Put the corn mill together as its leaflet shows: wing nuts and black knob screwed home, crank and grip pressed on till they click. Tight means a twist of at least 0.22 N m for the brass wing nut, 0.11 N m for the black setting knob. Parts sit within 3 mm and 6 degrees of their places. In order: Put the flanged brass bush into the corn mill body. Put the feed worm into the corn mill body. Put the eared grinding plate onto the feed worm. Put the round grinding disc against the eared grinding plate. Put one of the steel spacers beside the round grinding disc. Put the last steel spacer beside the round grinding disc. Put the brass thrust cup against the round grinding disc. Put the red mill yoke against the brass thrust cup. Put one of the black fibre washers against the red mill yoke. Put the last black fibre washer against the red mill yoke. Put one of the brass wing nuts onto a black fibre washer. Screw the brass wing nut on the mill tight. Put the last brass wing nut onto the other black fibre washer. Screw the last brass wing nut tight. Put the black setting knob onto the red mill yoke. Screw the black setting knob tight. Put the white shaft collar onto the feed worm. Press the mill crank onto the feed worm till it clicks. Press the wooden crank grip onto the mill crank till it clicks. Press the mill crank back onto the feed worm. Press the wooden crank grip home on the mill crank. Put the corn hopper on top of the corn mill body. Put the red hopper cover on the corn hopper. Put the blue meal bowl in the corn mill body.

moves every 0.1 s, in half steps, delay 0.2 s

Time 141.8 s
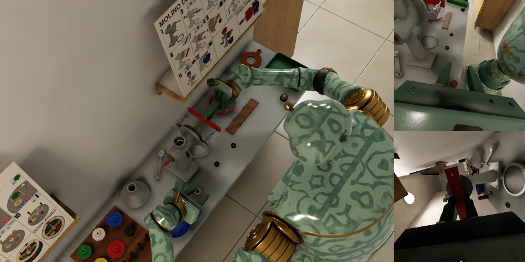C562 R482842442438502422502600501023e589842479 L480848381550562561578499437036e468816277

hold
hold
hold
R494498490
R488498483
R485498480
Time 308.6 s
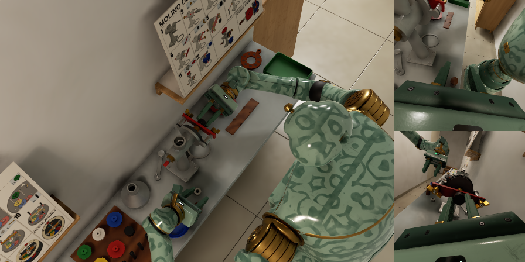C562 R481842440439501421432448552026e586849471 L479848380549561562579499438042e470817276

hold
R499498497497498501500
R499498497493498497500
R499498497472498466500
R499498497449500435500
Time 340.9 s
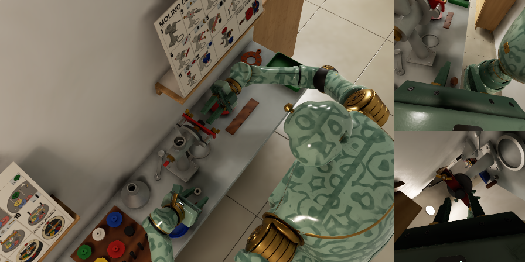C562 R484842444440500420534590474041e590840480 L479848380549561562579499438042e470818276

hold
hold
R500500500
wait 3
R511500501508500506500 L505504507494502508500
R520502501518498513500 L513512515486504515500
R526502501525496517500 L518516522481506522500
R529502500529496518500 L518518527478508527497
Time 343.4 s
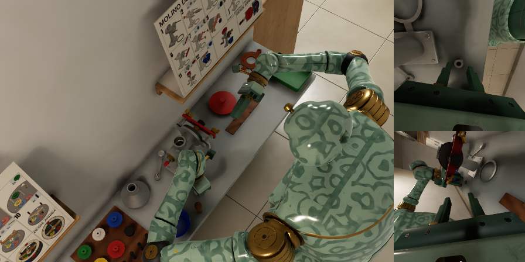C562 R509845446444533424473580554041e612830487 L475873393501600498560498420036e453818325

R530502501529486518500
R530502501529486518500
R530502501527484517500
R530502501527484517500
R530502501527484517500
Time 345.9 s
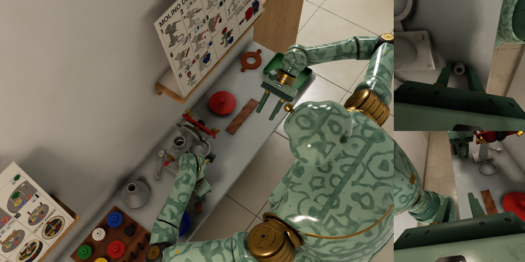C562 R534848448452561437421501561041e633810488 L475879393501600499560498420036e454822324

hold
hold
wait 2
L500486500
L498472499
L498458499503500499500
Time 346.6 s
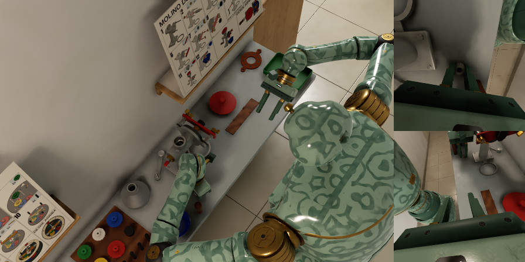C562 R534848448452561437421501561041e633810488 L475878393501600499560498420022e454821325

L496448500507500495500e495486487
L490456502515502487500
R501500498 L484470501522502482500
L479480501526502479500
L479482503528502478500
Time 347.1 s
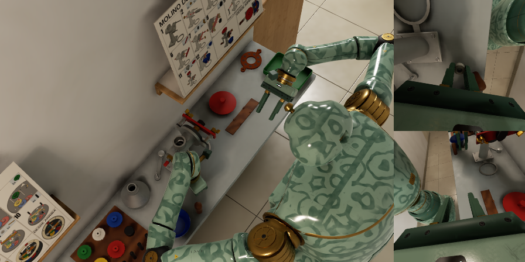C562 R534848448452561437421501561041e633810488 L472868393509599509559502419022e453819318

L478480505529502476500
L477480502529502476500
L477480502528500478500
L477480502530500479500
L479480503530502479500
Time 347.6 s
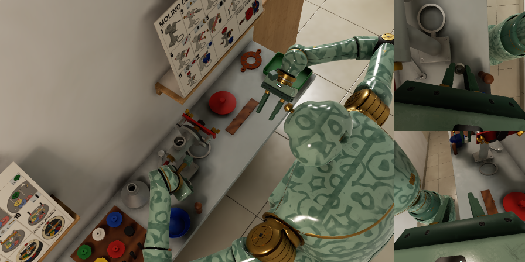C562 R534848448452561437421501561041e633810488 L466863394529590534559511420022e457822304

L477478502531502477500
L477478502528502478500
L475478501528500478500
L478478500528500478500
L476478499530500479500
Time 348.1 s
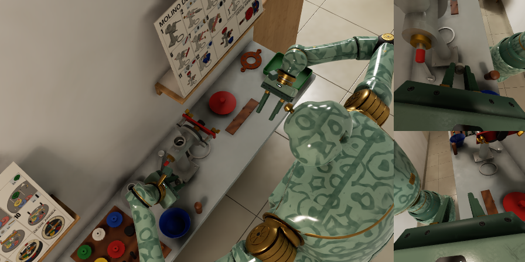C562 R534848448452561437421501561041e633810488 L460857395546570556561521424022e460825297

L475476501530500479500
L475476501530500479500
L476476499530500479500
L474476499530502479500
L474474499530502479500
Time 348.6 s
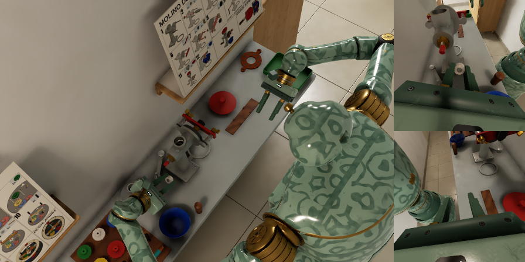C562 R534848448452561437421501561041e633810488 L453851395557541571566529431022e463829296

L474476499528500478500
L477476498528500478500
L478476500529500481500
L490480511523502484500
L507486521514502489500
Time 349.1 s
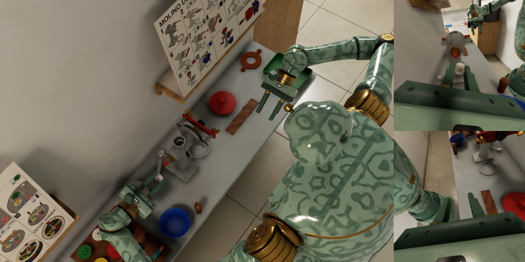C562 R534848448452561437421501561041e633810488 L447845394562512578571534438022e464833300

L515492525507500495500
L515498520
L512500512
L506500505
hold
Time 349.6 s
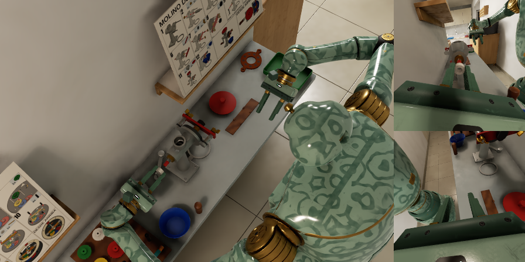C562 R534848448452561437421501561041e633810488 L448843399563500578573535441022e465837306

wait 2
L505498504
L507498508500498500500
L508498511
L508498511497498501500
L508500511
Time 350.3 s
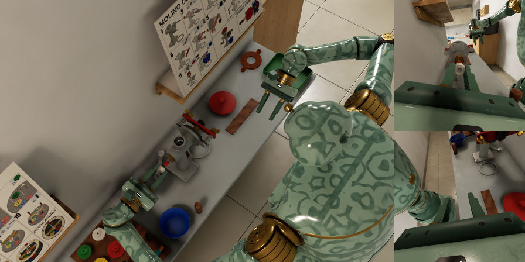C562 R534848448452561437421501561041e633810488 L449843401562500578573535441022e465838306

L508500506500500500500
L506500505
L506500505
hold
hold
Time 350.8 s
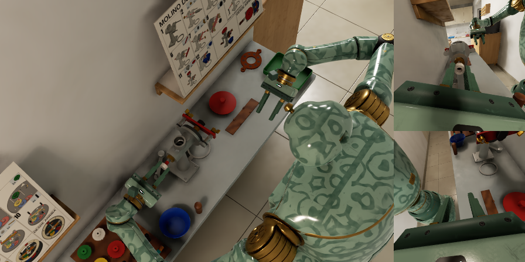C562 R534848448452561437421501561041e633810488 L451843403562501579574534442022e466839307

hold
hold
L500498500
L501498498
L501498498
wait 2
L505498507
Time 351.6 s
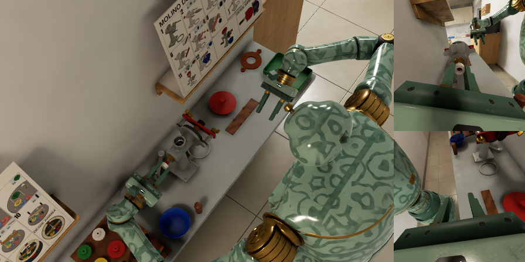C562 R534848448452561437421501561041e633810488 L451842403562501579574534442022e466839307

L513498515
L516498517
L515498516
L512498512
L509500509
L505500504
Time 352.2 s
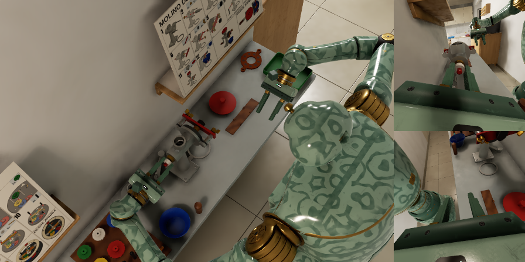C562 R534848448452561437421501561041e633810488 L454842407562501579574534442022e466840308

hold
hold
L502498501
L500498500500500500512
hold
hold
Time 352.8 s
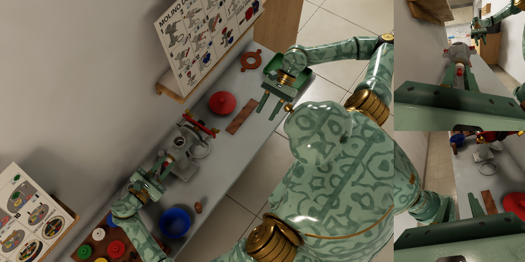C562 R534848448452561437421501561041e633810488 L455842408562501579574534442021e467840309

L501500498
hold
L495500491
L490498484
L481498475
L474500467
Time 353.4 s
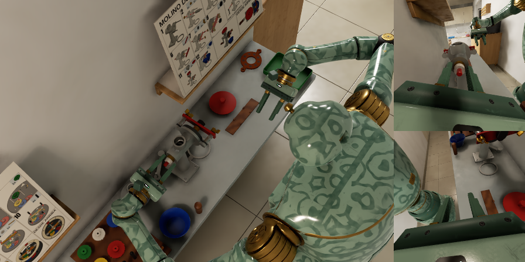C562 R534848448452561437421501561041e633810488 L454842407562501579574534442033e466840308

L476500471
L485500480
L494498490
hold
hold
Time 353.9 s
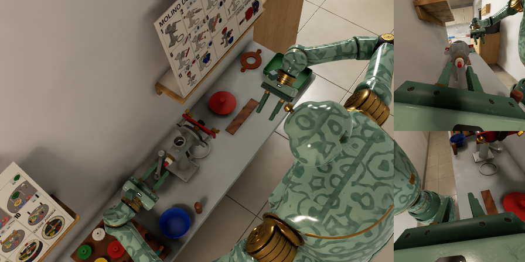C562 R534848448452561437421501561041e633810488 L449842400562501579574534442033e465838305

hold
L499510506493498505500
L498520514484494510500
L496526518478492514500
L495528520473490518500
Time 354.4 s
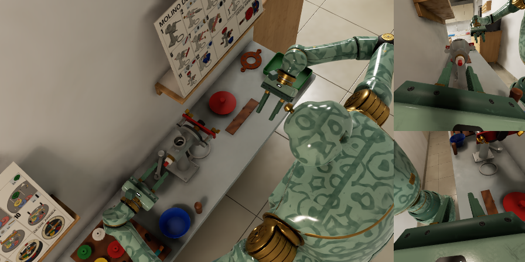C562 R534848448452561437421501561041e633810488 L448844401561505579574534441033e465837305

L492532521471490519500
L491532522472488517479
L491532522472488517500
L492532521471488519478
L490532520471488519500
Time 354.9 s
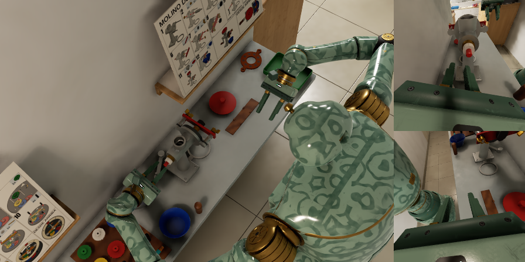C562 R534848448452561437421501561041e633810488 L446853408549537579574530440012e462833306

L490532520472486517500
L490530520473486518500
L491530518473488520500
L491530518471488519500
L490530520473486520500
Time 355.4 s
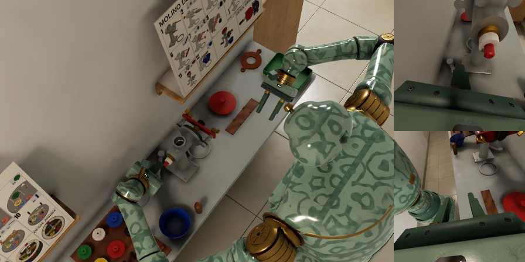C562 R534848448452561437421501561041e633810488 L444861412533561572576527441000e459830309

L489530519473486518500
L490528515473486518500e493494537
L492522512477490516500
L496514509484492510500
L497508505492496507500
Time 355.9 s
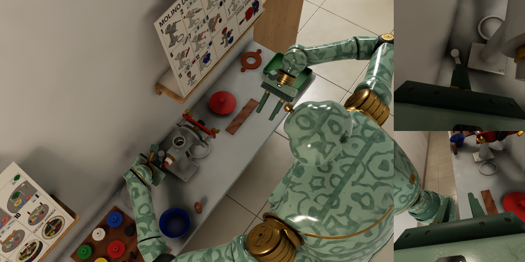C562 R534848448452561437421501561041e633810488 L441870418512583555579525444000e456826319

L499504502496498505500
L500500500
hold
hold
L500506504
L501516512
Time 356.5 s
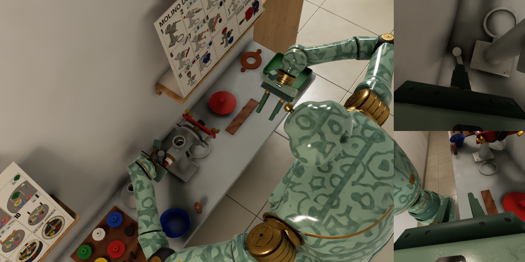C562 R534848448452561437421501561041e633810488 L440871418508586551579525445000e456826321

L502520514
L499520511500498500500
L500516504
L499510497
L497504488
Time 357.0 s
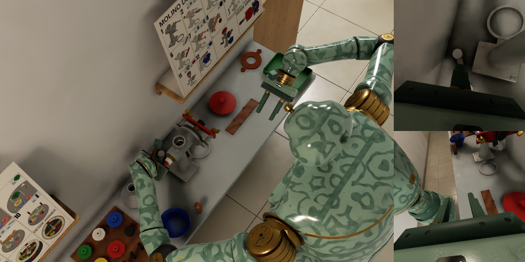C562 R534848448452561437421501561041e633810488 L440876421508586551580525445000e456827324

L495502478
L494502475
L494502475
L495502473
L496500476
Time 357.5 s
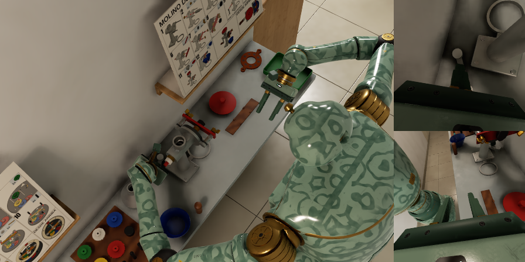C562 R534848448452561437421501561041e633810488 L439876416508585551580525445000e457827319

L496488480
L499474488
L500470496
L501478498
L500486500
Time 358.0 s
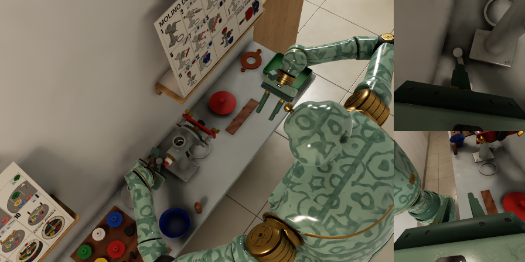C562 R534848448452561437421501561041e633810488 L438873412508585551580525446000e456826316

hold
hold
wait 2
L502492492499492497500
L503486484499482493510
L504480478498472490507
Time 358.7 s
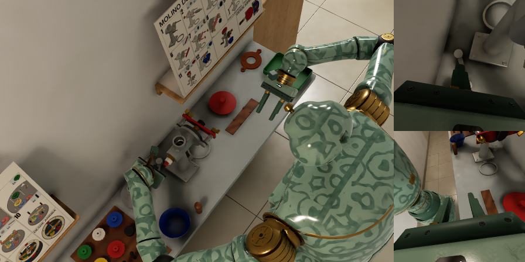C562 R534848448452561437421501561041e633810488 L438871412508586551580525446000e456824315

L505478476496468489515
L504476473497468488500
L504478473497468488509
L505482476499468488500
L504488482498472490500
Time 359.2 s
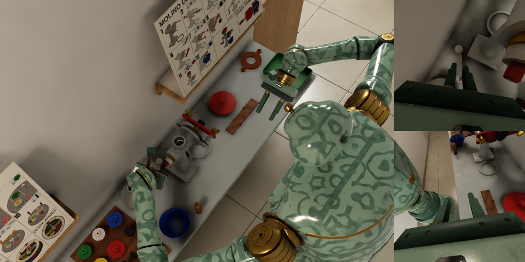C562 R534848448452561437421501561041e633810488 L439866407503586551593517466015e456823309

L503502495499482493500
L501518507
L502518510
L500508504
hold
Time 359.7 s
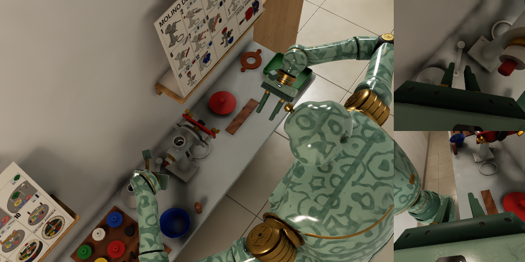C562 R534848448452561437421501561041e633810488 L440866404499586550599509486024e457824307

L500500500
hold
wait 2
L500506504500498500500
L499516511500496500500
L500528518
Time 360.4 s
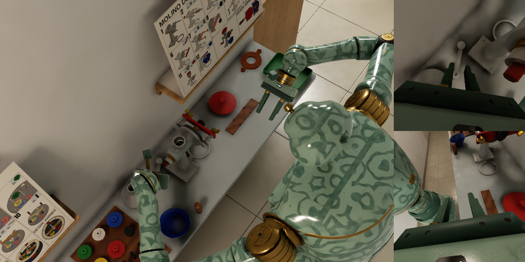C562 R534848448452561437421501561041e633810488 L440867405498586550599510486024e457824307

L500534522500498500500
L499538521
L499536521
L499526515
L500514509
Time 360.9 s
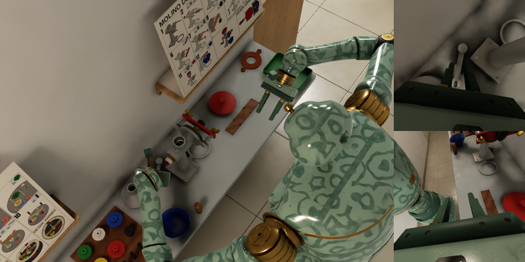C562 R534848448452561437421501561041e633810488 L439876411498587550599509488024e458829313

L501506503
L500502500
hold
L500498500500498500476
hold
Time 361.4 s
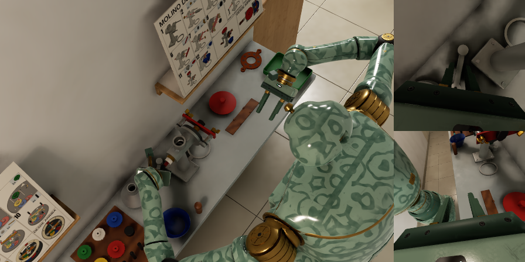C562 R534848448452561437421501561041e633810488 L439878412498587550599509488024e459830315

hold
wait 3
L501490494
L502476487
L505456480500502500500
L513444473500504500500
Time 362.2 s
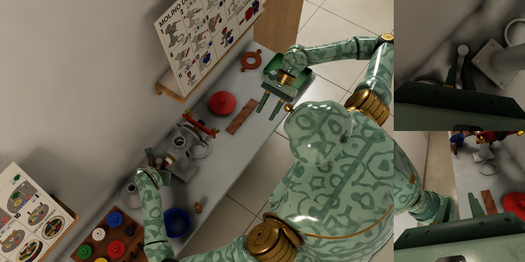C562 R534848448452561437421501561041e633810488 L439878412497587550599509489013e458830314

L538448458498508499500
L562458445497514496500
L576464439497518496500
L582466435497520496500
L585468434497520496500
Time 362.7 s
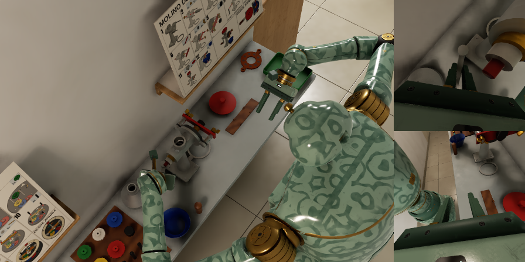C562 R534848448452561437421501561041e633810488 L446866403500587549598509483013e457824304

L584470436497520496500
L582474449498520495500
L582478468498520495500
L581488508498522495500
L575500547498522495500
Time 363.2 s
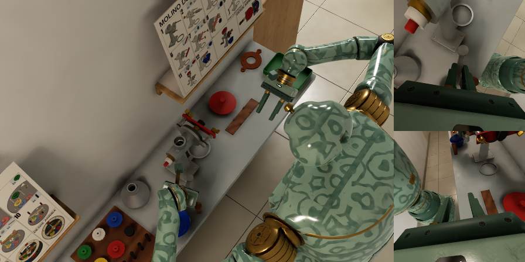C562 R534848448452561437421501561041e633810488 L468857387511588547594506466013e460816289

L569510569500520496500
L564520571502520496500
L556540563502520496500
L546560553502518496500
L533564538502514496500e519546538
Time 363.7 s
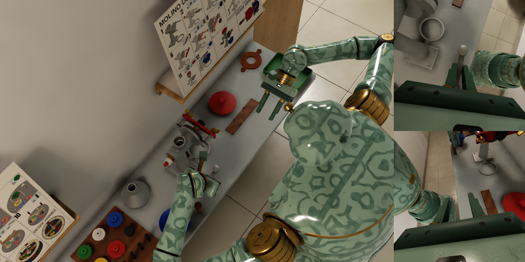C562 R534848448452561437421501561041e633810488 L489860400524587542585502447013e457826310

L522558524501510498500
L512538512
L505518504502502501500
L502506501
hold
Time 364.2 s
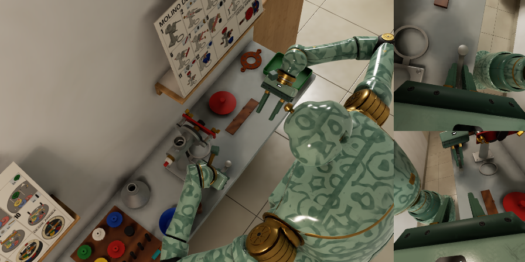C562 R534848448452561437421501561041e633810488 L496874408530587540579500439013e461834317

hold
hold
L501504498
L501510498
L500512500499500497500
L500512500
